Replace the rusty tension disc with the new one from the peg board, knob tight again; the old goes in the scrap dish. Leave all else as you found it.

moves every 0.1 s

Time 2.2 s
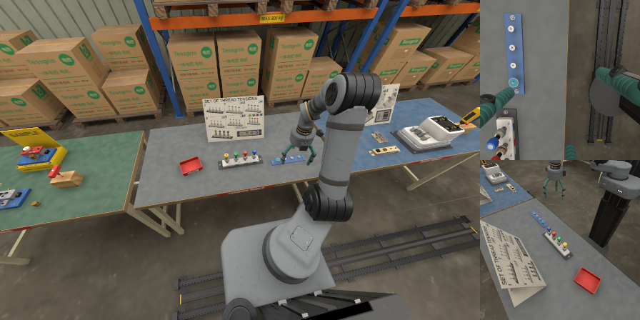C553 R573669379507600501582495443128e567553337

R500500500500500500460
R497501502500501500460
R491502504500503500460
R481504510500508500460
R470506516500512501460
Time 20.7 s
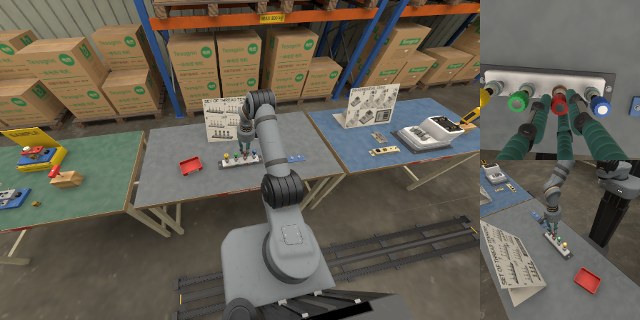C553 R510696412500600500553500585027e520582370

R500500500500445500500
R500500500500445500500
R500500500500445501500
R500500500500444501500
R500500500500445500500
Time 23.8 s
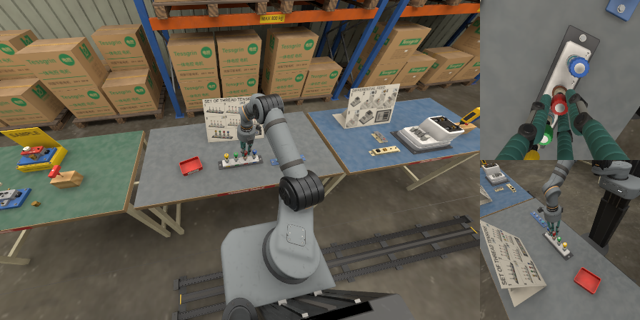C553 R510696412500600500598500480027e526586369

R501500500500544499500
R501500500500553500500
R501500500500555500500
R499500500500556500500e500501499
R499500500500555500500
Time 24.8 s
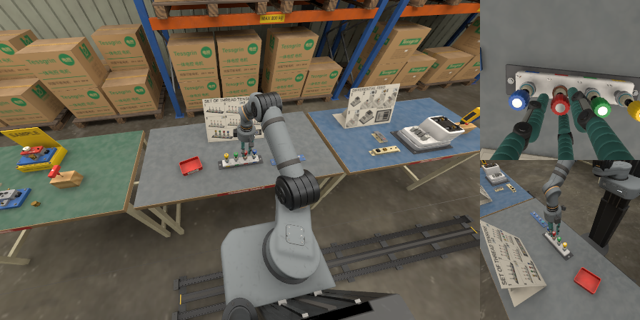C553 R510695412500600500441500419035e524584369

R500500500500555500500
R500500500500555500500
R500500500500555500500
R499500500500555500500
R500500500500555500500
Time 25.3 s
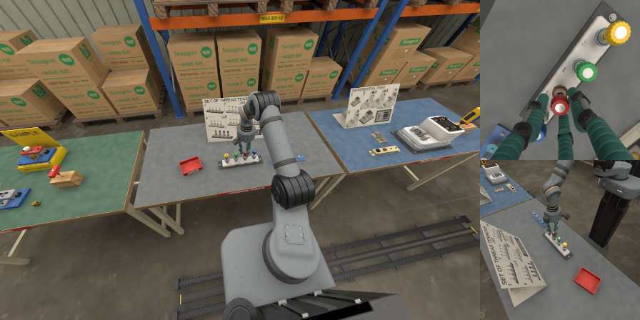C553 R510695412500600500401500510035e523583370

R500500500500555500500
R500500500500555500500
R500500500500555499500
R500500500500555499500
R500500500500555500500
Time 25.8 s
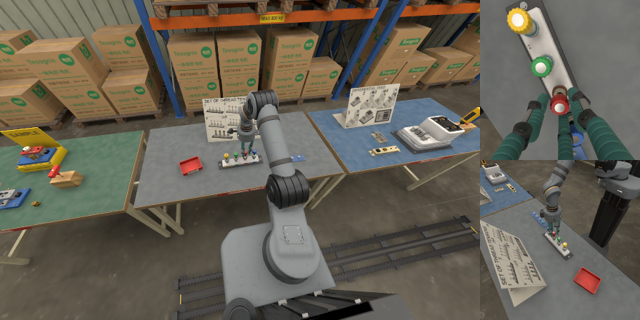C553 R510695412500600500459500591035e521582370

R500500500500555500500
R500500500500555500500
R500500500500554499500
R500500500500555499500
R500499500500555499500e499499499
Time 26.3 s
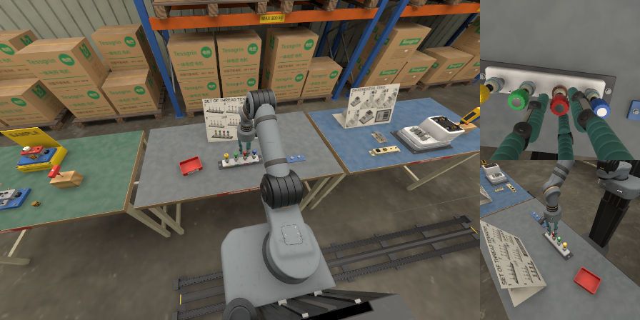C553 R510696412500600499558501582035e519582370

R500499500500555500500
R501500500501551500486
R499501500500532500500
R499500500500507499500
R500500500500478499500
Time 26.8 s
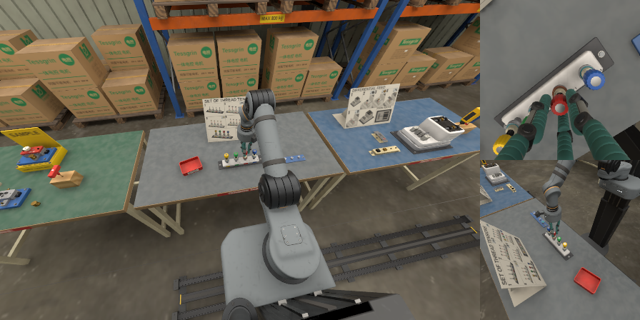C553 R510695412500600500596500527027e519582370

R500500500500456500500
R500500500500447500500
R500500500500445500500
R500500500500445501500
R500500500500444501500
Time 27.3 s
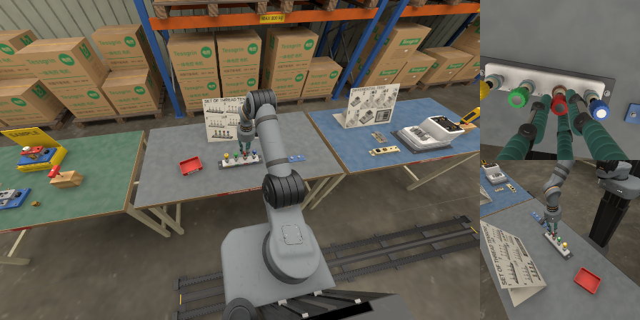C553 R510695412500600500544500590026e520582370

R500500500500445500500
R500500500500445500500
R500500500500445500500
R500500500500445500500
R500500500499445500500
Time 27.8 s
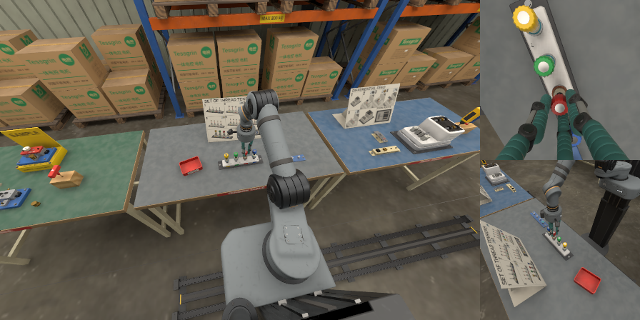C553 R510695412500600500436500577026e522582370

R500500500499445500500
R500500500500445500500
R500500500500445500500
R500500500499445500500
R500500500499445500500
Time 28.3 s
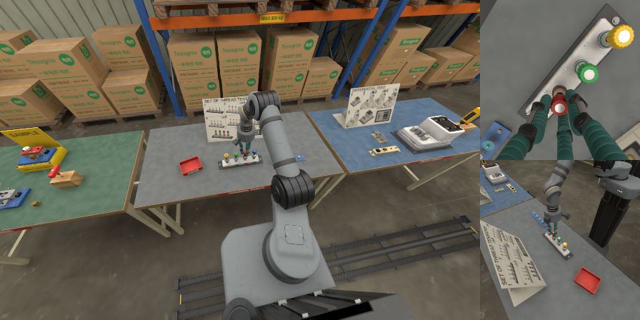C553 R510695412500600500401500484026e523583370

R500500500500445500500
R501500500500445500500
R501500500500445500500
R501500500500445500500
R501500500500445500500
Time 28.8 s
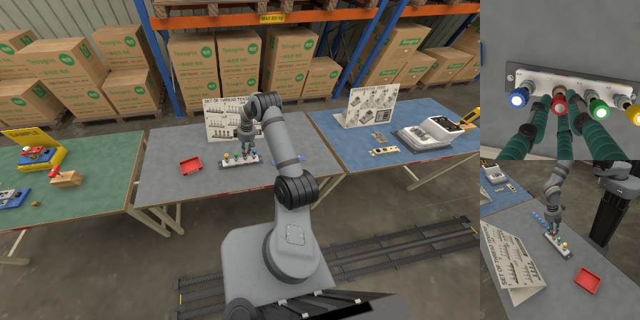C553 R510695412499600500464500407026e525584369

R500500500500445499500
R500500500500445499500
R501500500500445500500
R501500500500445500500
R501500500500445500500
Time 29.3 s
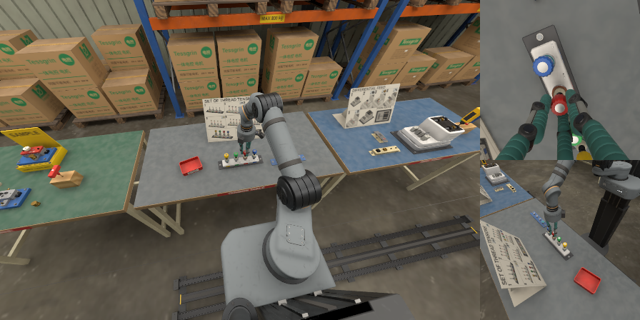C553 R510695412500600500562500422026e525585369

R500500500500445500500
R500500500501449500500
R500500500501468500500
hold
R500500500500498500500
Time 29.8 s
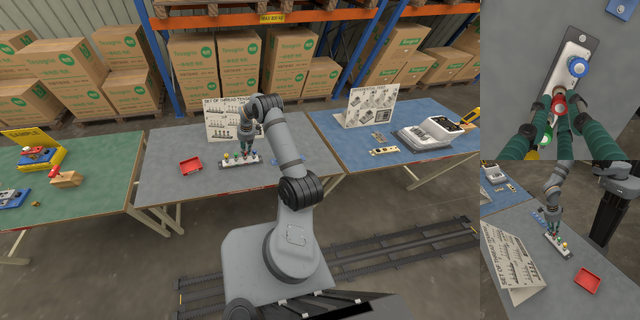C553 R510695412500600500598500480026e526585369

hold
hold
R500500500500501500510
R500500500500505500509
R500500500500523500500e502503500
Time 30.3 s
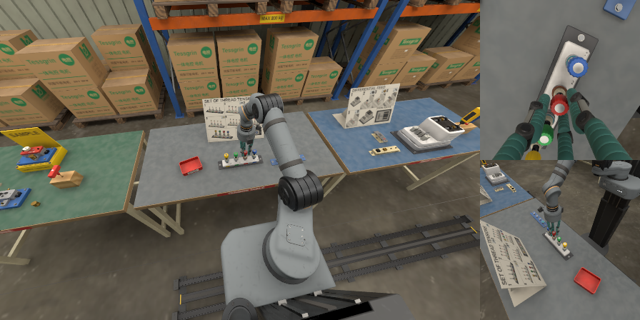C553 R510695412500600500596500473034e526585369

R500500500500543500500
R501500500500553500500
R500499501500555500500
R499499501500555500500
R499500500500555500500
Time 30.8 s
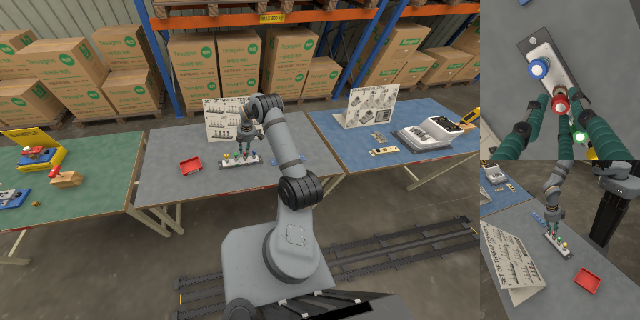C553 R510695412500600500530500405036e526585369

R501501499500555500500
R500500499500556500500
R500500500500555500500
R500500500500555500500
R500500500500555500500
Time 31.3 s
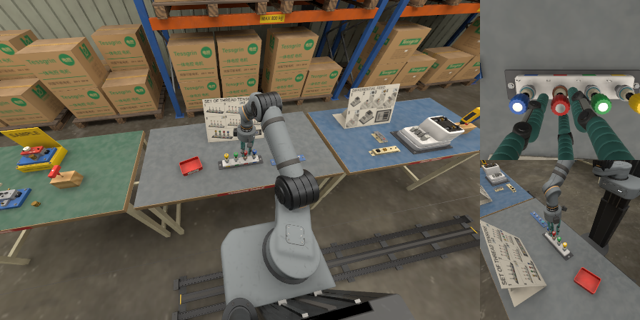C553 R510696412500600500432500426036e525584369

R500500500500555500500
R499500500500554500500
R500500500500555500500
R500500500500555500500
R500500500500555500500
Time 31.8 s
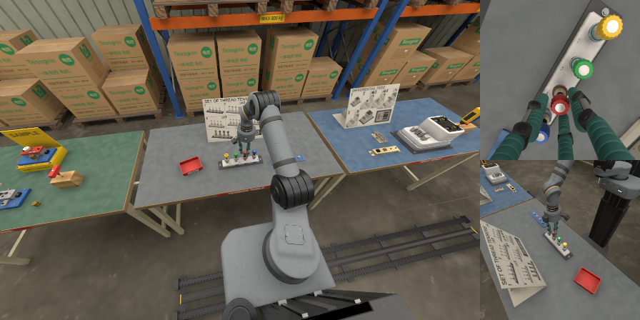C553 R510696412500600500402500520036e523583370

R500500500500555500500
R500500500500555499500
R500500500500555499500e499501500
R500500500500555500500
R501500500500555500500
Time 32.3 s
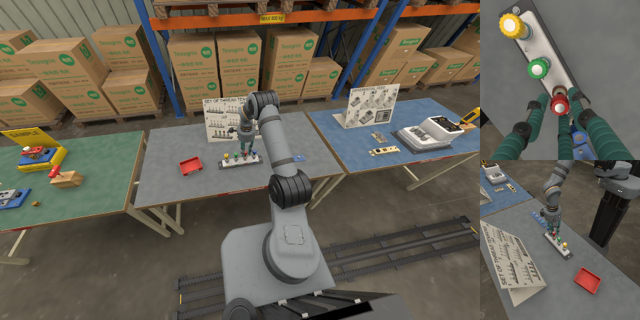C553 R510696412500600500458500591036e522583370

R500500500500555500500
R499500500500555500500
R500500500500555500500
R500500500500555500500
R500500500500555499500
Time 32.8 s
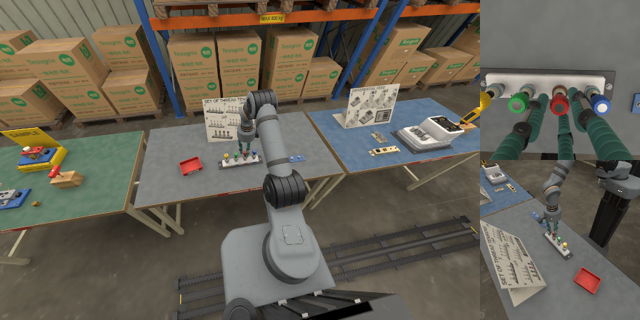C553 R510696412499600500566501575036e520582370

R500500500500555499500
R500499500500551499486
R500499500500532500500
R500500500501507500500
R500500500500479500500
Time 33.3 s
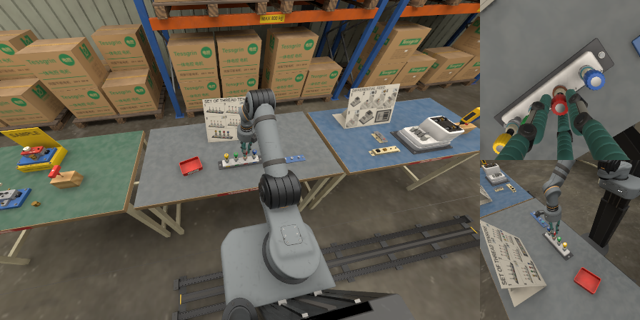C553 R510695412500600500595500531027e519581370

R501500500500458499500
R501500500500449500500
R501500500500447500494
R501500500500446500500
R501500500500447500500
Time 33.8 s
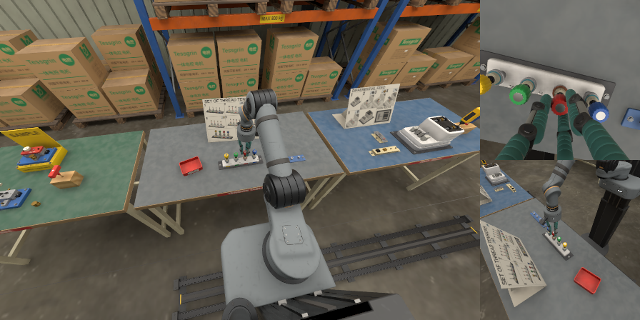C553 R510695412500600500538500593027e521582370

R501500500500447500500
R501500500500447500500
R501500500500447500500
R501500500500447500500
R501500500500447500500
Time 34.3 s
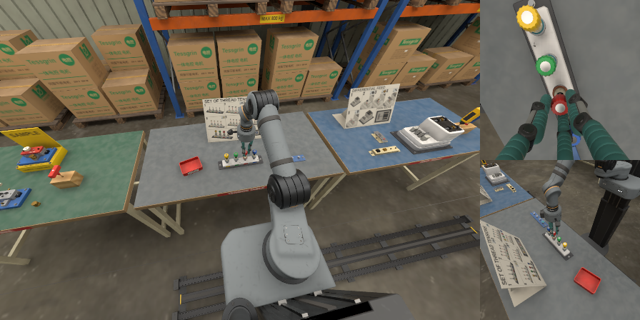C553 R510695412500600500435500576026e522582370

R500500500500447500500
R500500500500447500500
R500500500500447500500
R500500501500447500500
R500500500500447500500
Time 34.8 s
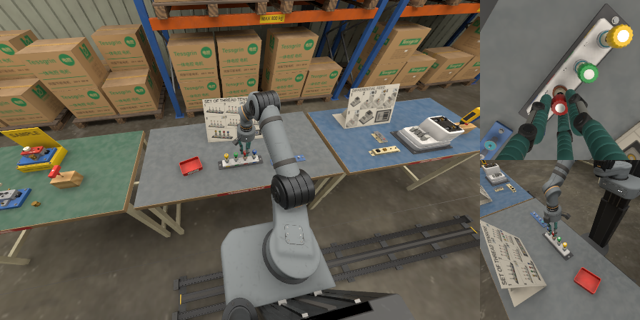C553 R510695412500600500400500496026e523583370

R500500500500447500500
R500500500500451500500
R500499500500469500500
hold
R500499501500498500500
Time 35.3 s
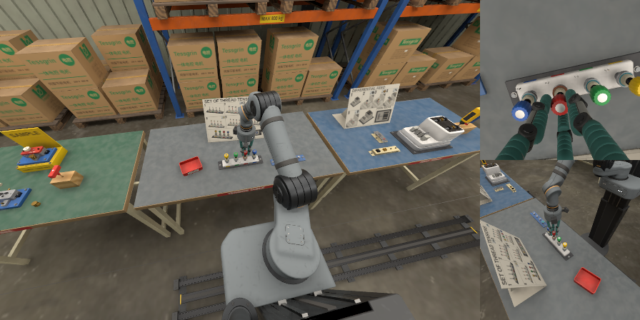C553 R510695412500600500425500434026e524583369

hold
hold
R500493500
R501487500
R509482500
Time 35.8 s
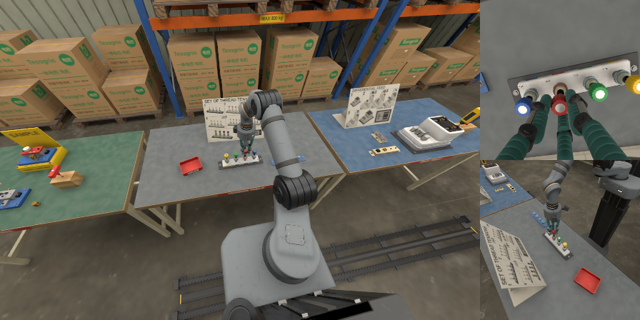C553 R510691412500600500425500434026e524581368

R519481501e517490494
R535488501
R547497502
R553503503
R554506503
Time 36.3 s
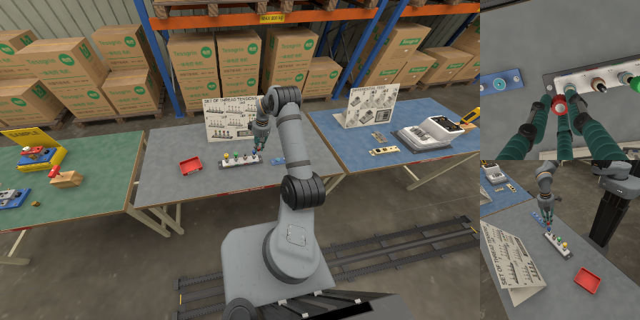C553 R529687413500600500425500434026e538577367

R554506503
R555506503
R554506503
R554506503
R554506504
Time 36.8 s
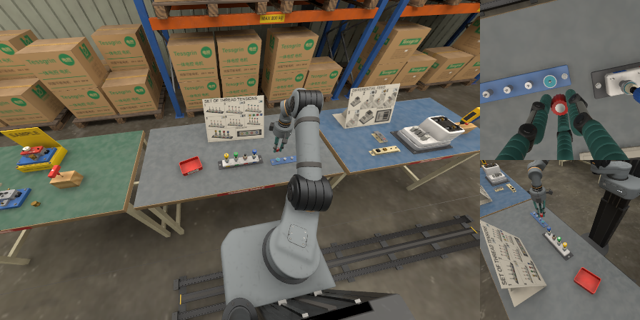C553 R562691415500600500425500434026e557581368

R554508503500501499500
R552512503
R547516502
R536519502
R525521502
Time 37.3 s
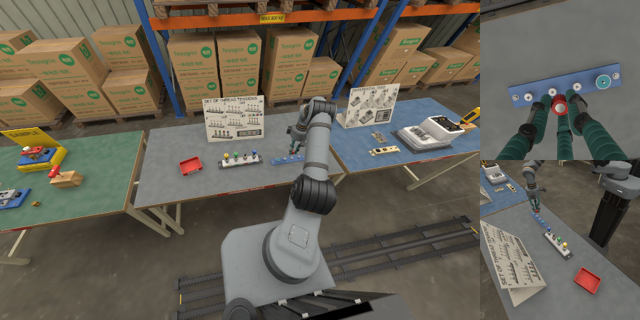C553 R586699417500600499424499435026e573591369

R513518502
R505513501
R502509500
R501506500
R500503500
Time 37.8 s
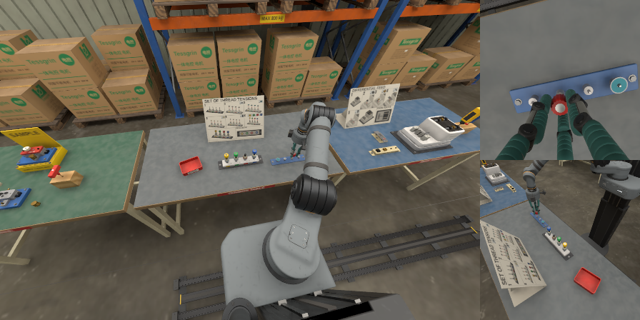C553 R589705417501600500424500434026e576597370

hold
hold
hold
R500505501500500501500
R500509502
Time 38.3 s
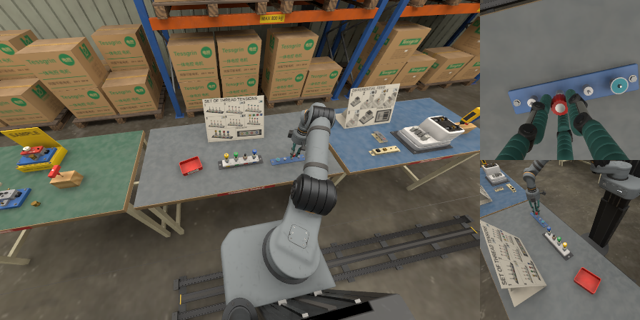C553 R589706417500600500424500434026e576598371

R501510502
R500507501
R500506500
R500505500
R500504501
